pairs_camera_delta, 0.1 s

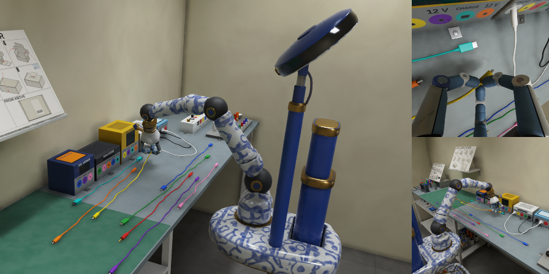R -258 72 1899, -4 71 70, 90 -27 33, 7, tips 0 -10 133, 11 6 132, -10 5 133. Base. Camera 1573, 8 -94 -33

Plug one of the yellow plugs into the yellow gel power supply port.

position x=+2 y=-16 z=+14 rotation rx=+1.2 ry=-10.3 rz=-4.4 grip=-4 thumb thumb_x=+0 thumb_y=+2 thumb_z=-1 index index_x=+0 index_y=+0 index_z=+0 middle middle_x=+2 middle_y=-3 middle_z=-2 | base forward=+0 left=+0 turn_left=+0.0
